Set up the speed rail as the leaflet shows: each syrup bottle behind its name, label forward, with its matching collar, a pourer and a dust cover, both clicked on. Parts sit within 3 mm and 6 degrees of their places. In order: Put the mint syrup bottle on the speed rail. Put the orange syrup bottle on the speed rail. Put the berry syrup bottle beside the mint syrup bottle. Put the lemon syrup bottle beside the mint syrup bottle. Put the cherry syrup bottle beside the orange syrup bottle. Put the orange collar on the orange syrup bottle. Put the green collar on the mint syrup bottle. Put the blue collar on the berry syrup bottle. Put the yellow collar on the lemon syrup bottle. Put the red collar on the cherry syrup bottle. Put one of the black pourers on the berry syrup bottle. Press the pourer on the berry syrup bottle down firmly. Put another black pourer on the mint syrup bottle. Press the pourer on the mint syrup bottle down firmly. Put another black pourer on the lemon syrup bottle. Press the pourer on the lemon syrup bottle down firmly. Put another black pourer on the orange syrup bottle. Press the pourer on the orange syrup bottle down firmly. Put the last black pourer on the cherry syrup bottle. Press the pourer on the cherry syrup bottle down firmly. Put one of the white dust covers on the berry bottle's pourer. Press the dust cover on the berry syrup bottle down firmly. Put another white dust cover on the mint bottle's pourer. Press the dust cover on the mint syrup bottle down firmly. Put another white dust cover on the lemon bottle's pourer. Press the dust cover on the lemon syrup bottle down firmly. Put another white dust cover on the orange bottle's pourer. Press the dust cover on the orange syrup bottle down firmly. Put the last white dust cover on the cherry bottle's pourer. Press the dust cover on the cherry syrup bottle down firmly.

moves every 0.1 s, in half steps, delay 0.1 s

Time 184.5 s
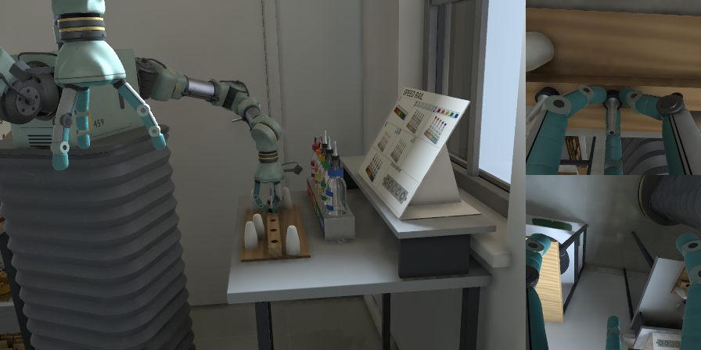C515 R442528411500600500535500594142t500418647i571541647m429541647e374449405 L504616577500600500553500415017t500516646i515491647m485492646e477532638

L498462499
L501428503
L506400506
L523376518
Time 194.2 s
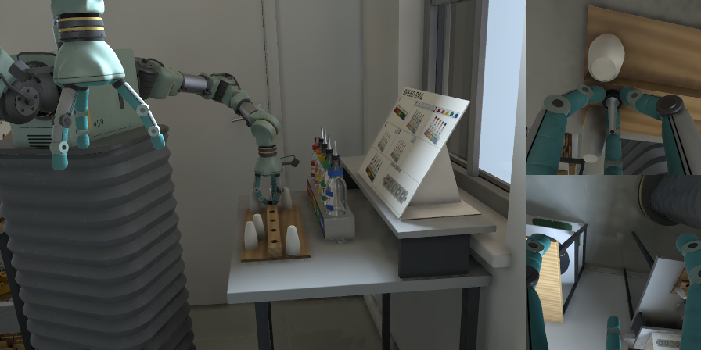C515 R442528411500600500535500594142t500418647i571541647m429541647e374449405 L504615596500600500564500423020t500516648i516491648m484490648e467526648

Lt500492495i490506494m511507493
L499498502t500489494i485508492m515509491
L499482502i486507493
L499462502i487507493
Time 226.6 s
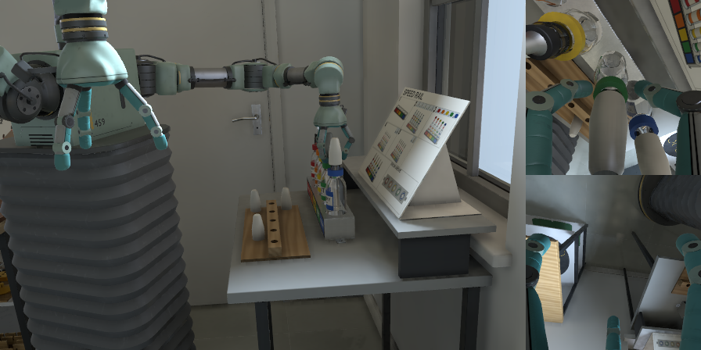C515 R442528411500600500535500594142t500418647i571541647m429541647e374449405 L550570567500600500599500489053t500535646i530483646m470483647e496513614

L473338491500512500500t500500501i500500501m501500500
L461358485500522500500t500499500i498501500m503501500
L447386476500532500500t500494499i492505498m508505498
L426436469500540500500t500499500i499501500m501501500
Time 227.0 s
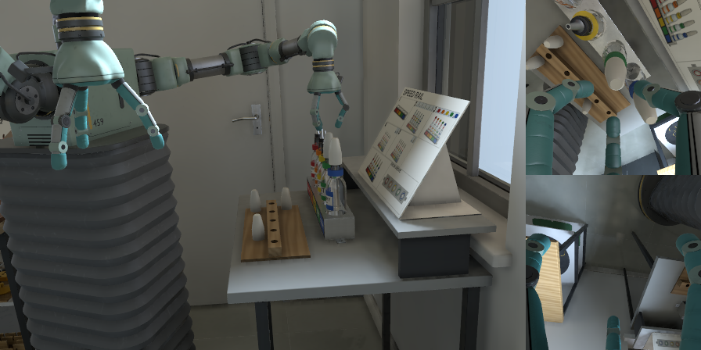C515 R442528411500600500535500594142t500418647i571541647m429541647e374449405 L545547565500600500598500480046t500533646i527484646m474485646e496500615

L408484461500544500500t500499500m498499500
L394532456500544500500
L389570455500544500500
L391596453499544502500
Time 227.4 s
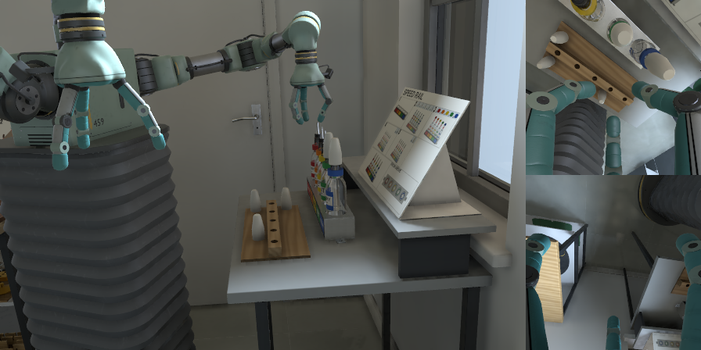C515 R442528411500600500535500594142t500418647i571541647m429541647e374449405 L530548558501600500591499458048t500532646i527484647m472484646e494501618

L395610455499546502500
L401618456499546502500
L402622459500546500500
L406626460500544500500
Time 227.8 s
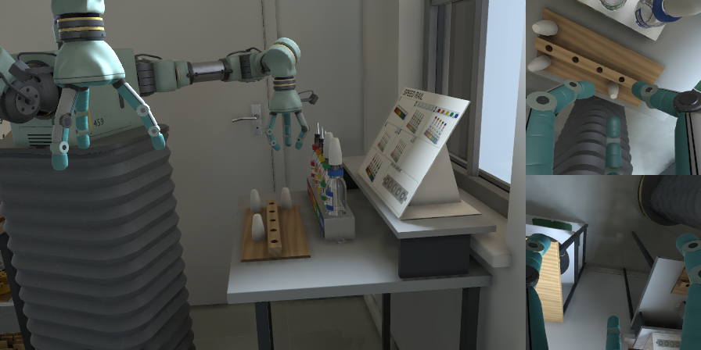C515 R442528411500600500535500594142t500418647i571541647m429541647e374449405 L515566551500600500578500437048t500532646i528484647m472484646e494511619

L408626461500544500500
L411624462499544502500
L416620466499544502500
L428608470497540501500
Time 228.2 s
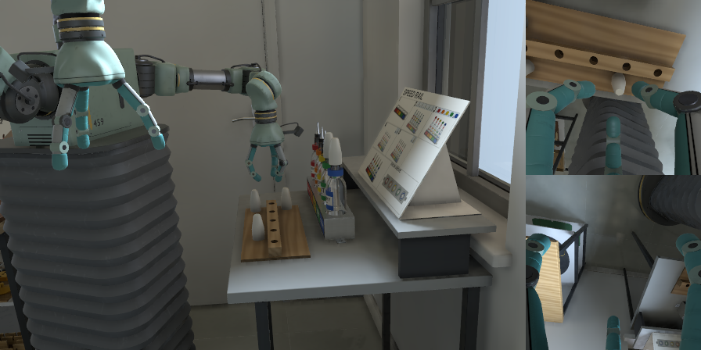C515 R442528411500600500535500594142t500418647i571541647m429541647e374449405 L501586545500600501560500420048t500532646i528484647m472484646e495523615

L441594476498534499500
L457576484498524499500
L473560491
L487540496
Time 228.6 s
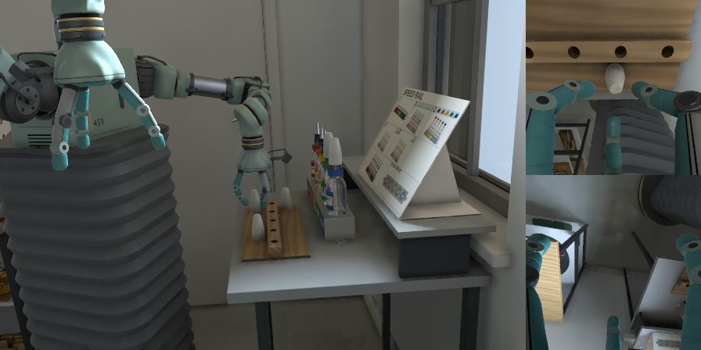C515 R442528411500600500535500594142t500418647i571541647m429541647e374449405 L493600542500600500547500412048t500532646i528484647m472484646e495531612

hold
hold
hold
hold
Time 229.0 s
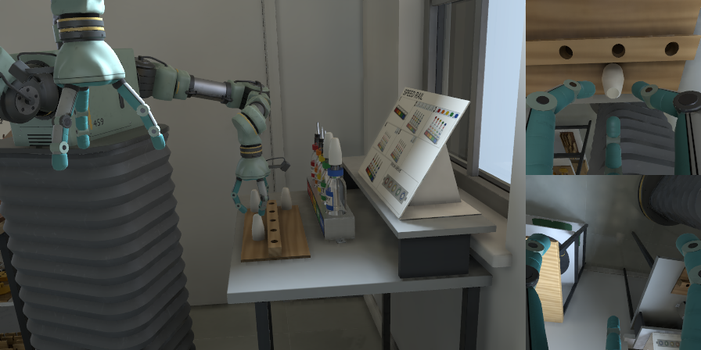C515 R442528411500600500535500594142t500418647i571541647m429541647e374449405 L493602542500600500547500412048t500532646i528484647m472484646e495533611

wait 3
L499498504
hold
hold
L499498502
hold
hold
L500518500
L500540500
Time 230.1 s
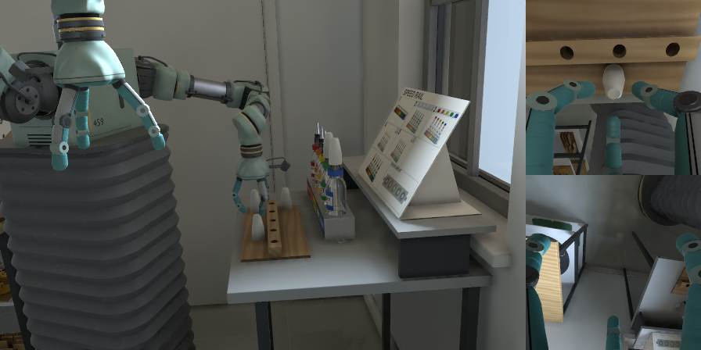C515 R442528411500600500535500594142t500418647i571541647m429541647e374449405 L493603542500600500547500412048t500532646i528484647m472484646e494533611

L500570500
L499586502
L499584502
L497570501t500496500i496502500m503502500
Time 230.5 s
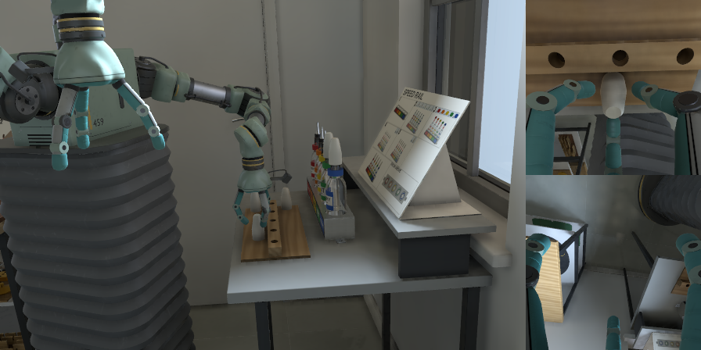C515 R442528411500600500535500594142t500418647i571541647m429541647e374449405 L493615542500600500547500412048t500532646i528484647m472484646e493539610

L497544501m504502500
Lt500496500i495503500
Lt500496500i496503500m504502500
Lt500496500i497504500m504502500
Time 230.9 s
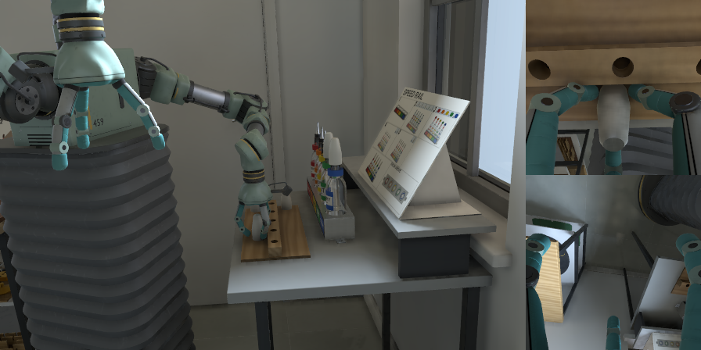C515 R442528411500600500535500594142t500418647i571541647m429541647e374449405 L493620542500600500547500412038t500527646i522486647m476486646e492543610

Lt500496500i496504500m504502500
Lt500496500i497504500m504502500
Lt500499500i500502500m500501500
Lt500496498i495505497m505503497
Lt500492496i490508494m511506495
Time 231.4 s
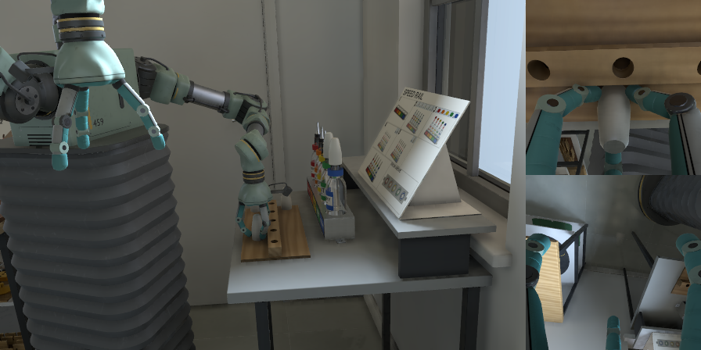C515 R442528411500600500535500594142t500418647i571541647m429541647e374449405 L493620542500600500547500412032t500524647i519487647m478487647e492543610

L499496502t500489496i487509493m514508494
L499482502t500491497i489508495m511506496
L499462502t500490496i488508494m512507495
L506432506t500493498i492505497m508504497
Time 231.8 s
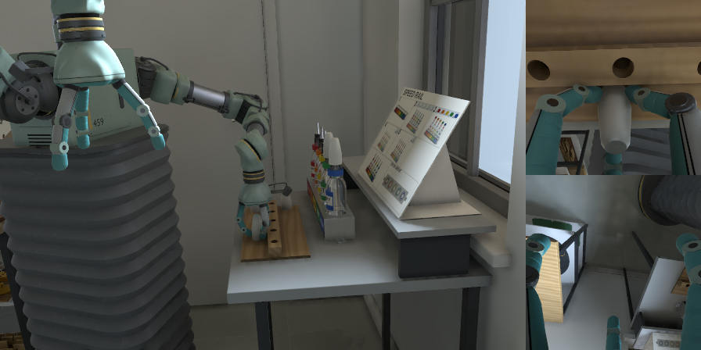C515 R442528411500600500535500594142t500418647i571541647m429541647e374449405 L493619542500600500547500412030t500524646i518489646m480488646e492542610

L516406516t500493497
L536384531
L552372547i491505496m507505497
L568370561
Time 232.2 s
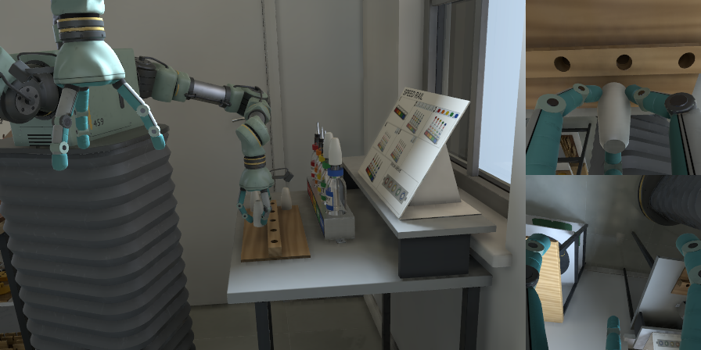C515 R442528410500600500535500594142t500418647i571541647m429541647e374449405 L497606544500600500547499412030t500523646i519488646m480488646e493532615

L579374568
L585378573
L590384578
L592386579
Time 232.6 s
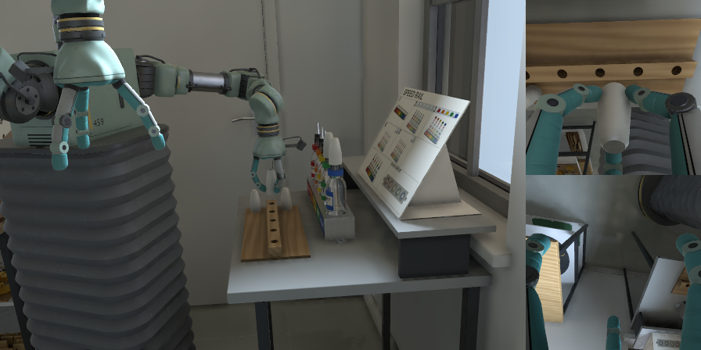C515 R442528411500600500535500594142t500418647i571541647m429541647e374449405 L509586554500600500547499412030t500524646i519488646m480488646e491519624

L594388580
L595390582
L597394583
L598396585
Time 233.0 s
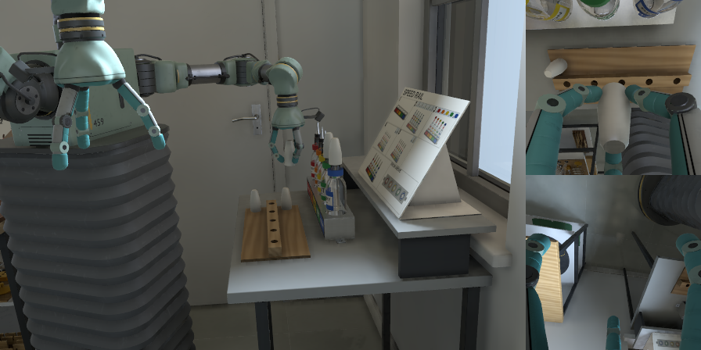C515 R442528411500600500535500594142t500418647i571541647m429541647e374449405 L524569567500600499547500412030t500524646i519488646m480488646e488509629

L599400583
L595408582
L589418576t500492497i490506495m509506496
L575444565t500493497m508505496
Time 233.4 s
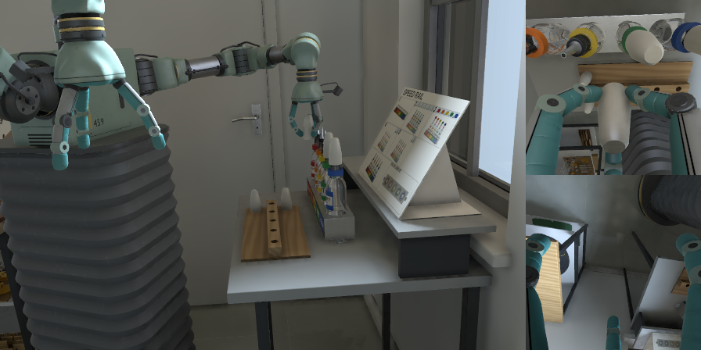C515 R442528411500600500535500594142t500418647i571541647m429541647e374449405 L540554580500600499547499412030t500524646i519488646m480488646e488501628

L560470554t500493498i491505496m508505497
L541500537
L523518520
L508520509
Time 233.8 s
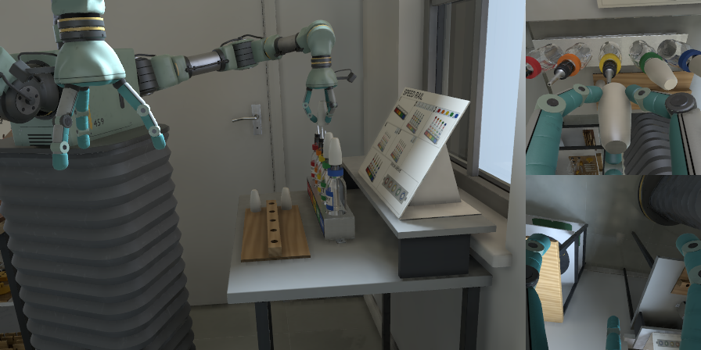C515 R442528411500600500535500594142t500418647i571541647m429541647e374449405 L550550588500600499547499412030t500524646i518488646m479488646e490499625

hold
L497504501
hold
hold
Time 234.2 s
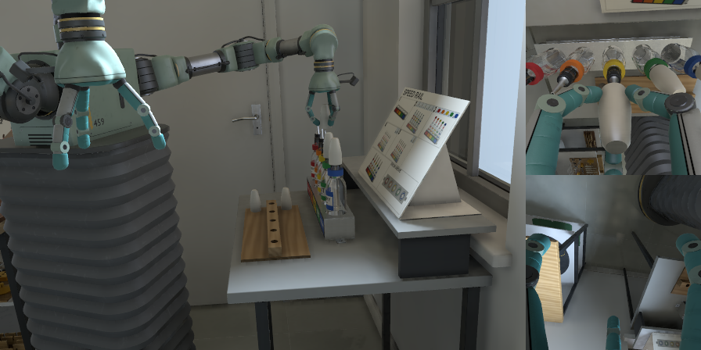C515 R442528411500600500535500594142t500418647i571541647m429541647e374449405 L550552589500600500547500412030t500524646i518488646m479488646e490500625

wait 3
L496496499
hold
hold
L492514497
L491534497
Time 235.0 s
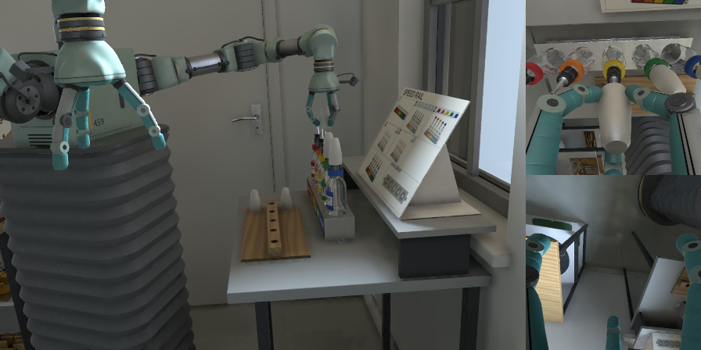C515 R442528411500600500535500594142t500418647i571541647m429541647e374449405 L550553589500600500547500412030t500524646i518488646m479488646e490500625

L491560497
L492572497
L494572500
L496562501
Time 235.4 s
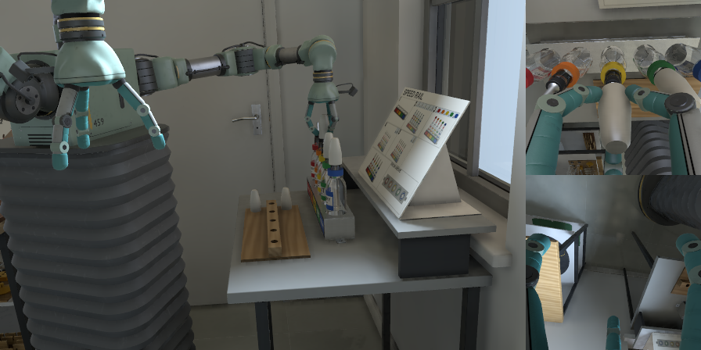C515 R442528411500600500535500594142t500418647i571541647m429541647e374449405 L549563588500600500547500412030t500524646i518488646m479488646e489505626

L496550501
L498540499
L498526499
Lt500492496i492506497m510506495
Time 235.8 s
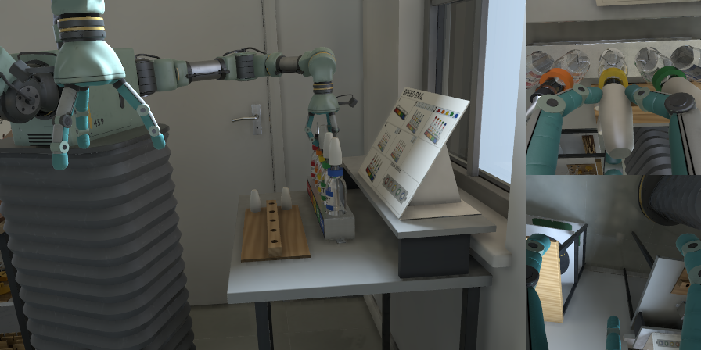C515 R442528411500600500535500594142t500418647i571541647m429541647e374449405 L549569588501600499547499412030t500523646i518488645m479489646e489508627

Lt500491496i491507496m512506495
L497514501t500490496i489508496m513507495
hold
hold
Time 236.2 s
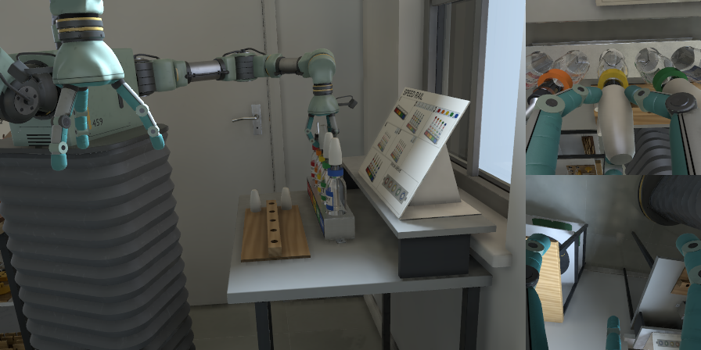C515 R442528411500600500535500594142t500418647i571541647m429541647e374449405 L549569588501600499547499412029t500523645i518487645m480488645e489509627

L497498501
L497484501
L497464501
L497444501
L496428501t500493498i492506497m508504497
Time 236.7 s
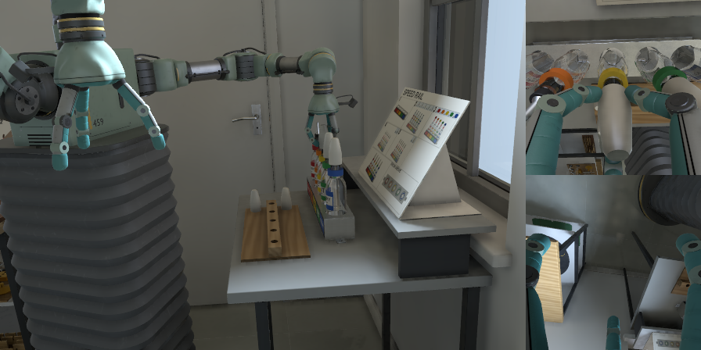C515 R442528411500600500535500594142t500418647i571541647m429541647e374449405 L549567588500600500547500412029t500523646i519488646m480488646e489507626

L496424501i492505496
L496432501
L496442499i491505496
L498462499
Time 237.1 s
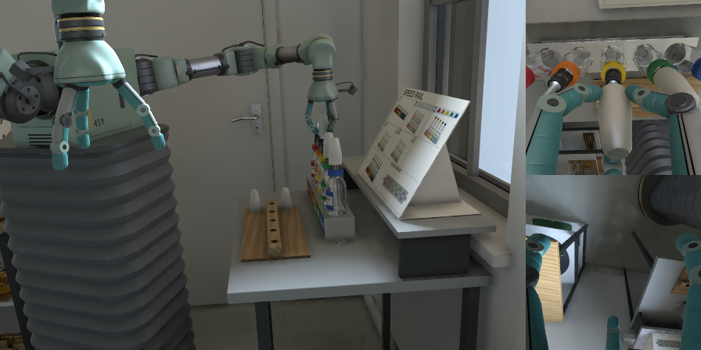C515 R442528411500600500535500594142t500418647i571541647m429541647e374449405 L549557588500600500547500412030t500523646i519488646m480488646e489501626

L498478499
hold
hold
hold
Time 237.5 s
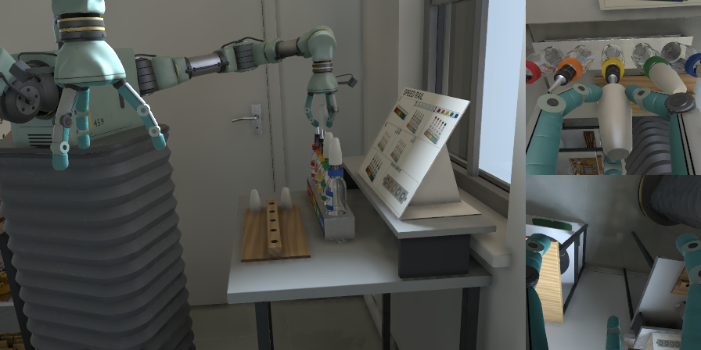C515 R442528411500600500535500594142t500418647i571541647m429541647e374449405 L549553588500600500547500412030t500523646i519488646m480488646e489500626

L497506501499500504500
L499514502496500507500m507506496
L499524502492500510500
L499528502492500510500
L499534504
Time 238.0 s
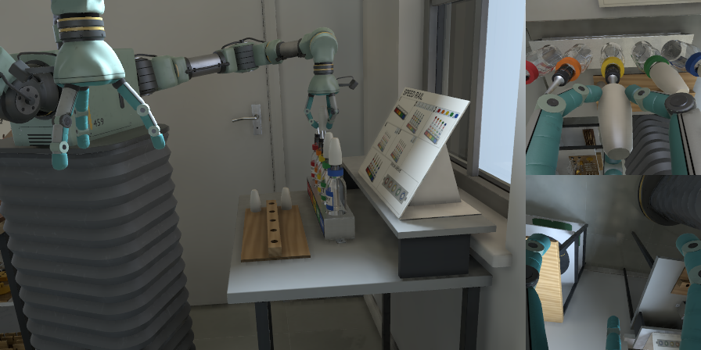C515 R442528411500600500535500594142t500418647i571541647m429541647e374449405 L549556588496600497547499412030t500524646i519488646m480488646e490502625

L497540501
L497548501
L496554501
L496552501
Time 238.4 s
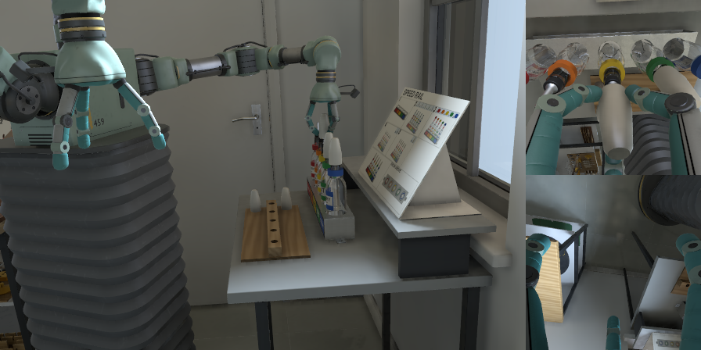C515 R442528411500600500535500594142t500418647i571541647m429541647e374449405 L549562589494600496547499412030t500524646i519488646m480488646e490505625

L498544499
L498536499
L498530499
L496522501
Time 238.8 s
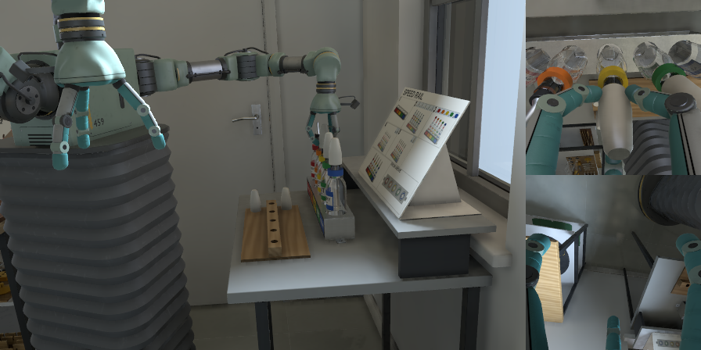C515 R442528411500600500535500594142t500418647i571541647m429541647e374449405 L549570589494600496547499412030t500524646i519488646m480488646e491509625

hold
hold
Lt500491496i489506495m510505496
Lt500490496i488507495m511506496
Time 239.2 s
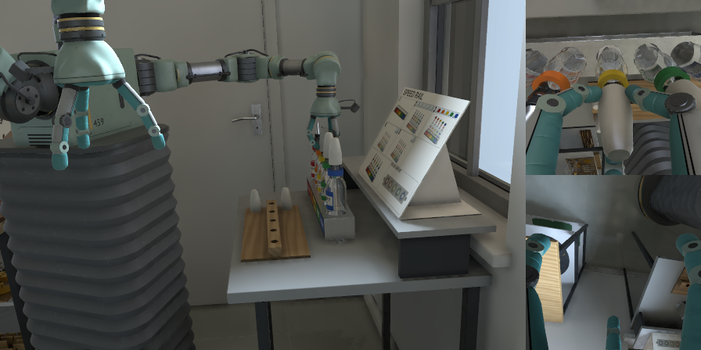C515 R442528411500600500535500594142t500418647i571541647m429541647e374449405 L549571588495600496547499412030t500523646i518488646m480488646e490509625

Lt500490496i487508494m512507495
L497502501499500502500t500495498i494504497m506504498
Lt500501500i500501500m500501500
Lt500502500i501499500m499499500
Lt500503500i502499500m497499500
